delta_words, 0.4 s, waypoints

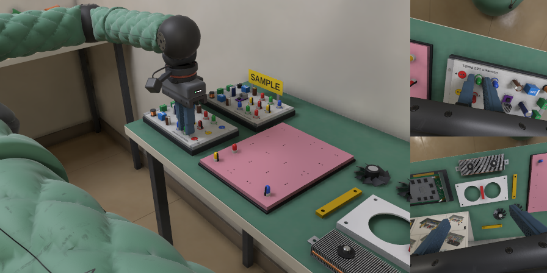R 310 212 420, 0 100 0, -68 0 74, 110. L -65 433 795, 0 100 0, -60 0 80, 17. Base. Camera 459, -3 50 87, 100 5 0

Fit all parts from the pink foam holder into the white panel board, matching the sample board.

R up 1 tipaway 0 L right 1 up 20 near 1 tipaway 0 B500500500
